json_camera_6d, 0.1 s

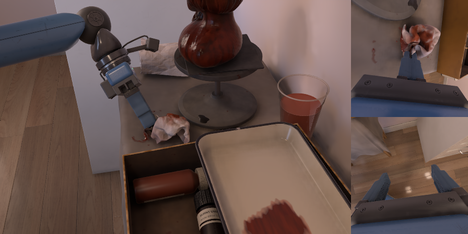R -309 277 316, 53 71 46, 7 50 -86, 94. L -54 8 874, 51 86 4, 1 4 -100, 3. Camera 540, -5 -81 -59
{"right": {"position": [-0.309, 0.277, 0.316], "rotation": [0.842, -0.494, -0.215, 0.075, 0.503, -0.861], "gripper": 0.094}, "left": {"position": [-0.054, 0.008, 0.874], "rotation": [0.861, -0.508, -0.009, 0.014, 0.042, -0.999], "gripper": 0.003}}

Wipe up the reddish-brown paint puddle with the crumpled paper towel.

{"right": {"position": [-0.309, 0.277, 0.316], "rotation": [0.842, -0.494, -0.215, 0.075, 0.503, -0.861], "gripper": 0.094}, "left": {"position": [-0.061, 0.001, 0.867], "rotation": [0.855, -0.519, -0.020, 0.018, 0.068, -0.998], "gripper": 0.006}}
